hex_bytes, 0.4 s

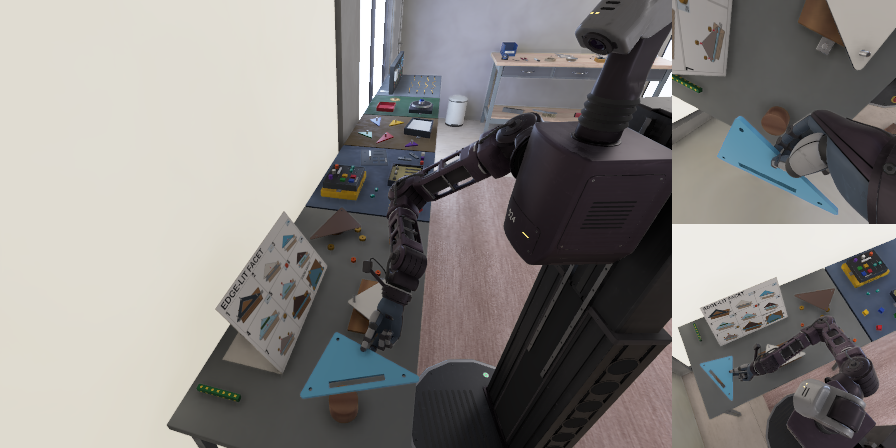R 41 611 404, -55 8 -83, 5 100 7, 0, tips 13 33 105, 20 45 105, 5 44 105, -8 35 48, -18 35 43. Base. Camera 1501, -2 59 81, 100 3 0

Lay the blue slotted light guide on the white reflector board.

85A7F87FC81D44E7ADFFF800800800800800800800800800800800800800800800800800800
